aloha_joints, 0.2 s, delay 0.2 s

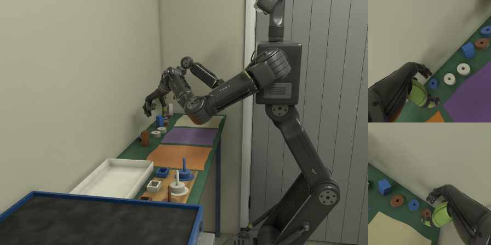R joints 37 29 -1 91 29 -91 2, 574 -361 142, 0 0 -100, 100 0 0, 42, tips 15 18 125, 24 76 125, 7 75 125, -10 40 66, -21 39 59. L joints 57 9 -56 88 28 -85 42, 561 -21 127, -1 0 -100, -97 25 0, 64, tips 15 -7 125, 24 -86 126, 6 -86 126, -10 -40 66, -21 -39 59. Torso joints 477. Base. Camera 135 1478 532, 18 -94 -28, -98 -18 -2
[1.001, 0.162, -0.969, 1.527, 0.488, -1.488, 0.735, 0.67, 0.015, -0.007, 0.125, 0.024, -0.086, 0.126, 0.006, -0.086, 0.126, -0.010, -0.040, 0.066, -0.021, -0.039, 0.059, 0.647, 0.507, -0.021, 1.591, 0.506, -1.580, 0.028, 0.44, 0.015, 0.018, 0.125, 0.024, 0.076, 0.125, 0.007, 0.075, 0.125, -0.010, 0.040, 0.066, -0.021, 0.039, 0.059, 0.477, 0.000, 0.000, 0.000]

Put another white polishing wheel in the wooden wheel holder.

[0.988, 0.020, -1.029, 1.264, 0.410, -1.313, 0.740, 0.67, 0.015, -0.007, 0.124, 0.024, -0.086, 0.126, 0.006, -0.086, 0.126, -0.010, -0.040, 0.065, -0.021, -0.039, 0.059, 0.629, 0.523, -0.003, 1.528, 0.522, -1.515, -0.020, 0.44, 0.015, 0.018, 0.125, 0.024, 0.075, 0.126, 0.006, 0.076, 0.125, -0.010, 0.040, 0.066, -0.021, 0.039, 0.059, 0.476, 0.000, 0.000, 0.000]
